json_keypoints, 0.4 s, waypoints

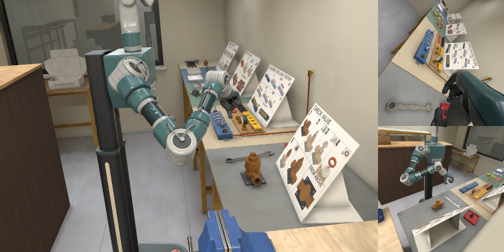R 438 18 217, 31 7 -95, 5 99 9, 18, tips 17 23 106, 17 70 107, 7 43 74, -10 40 66, -21 39 60. Base. Camera 434 -1358 684, -12 93 -34, 99 11 -6
{"arm": {"points": [400.0, 9.7, 330.6, 436.5, -1.1, 215.2, 438.5, 36.9, 218.6], "thumb": [16.5, 23.5, 105.9], "index": [16.9, 70.3, 107.3], "middle": [6.5, 43.1, 73.7], "ring": [-10.0, 40.4, 65.7], "little": [-21.2, 38.9, 59.6]}, "base": [0.0, 0.0, 0.000]}

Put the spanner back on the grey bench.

{"done": true}
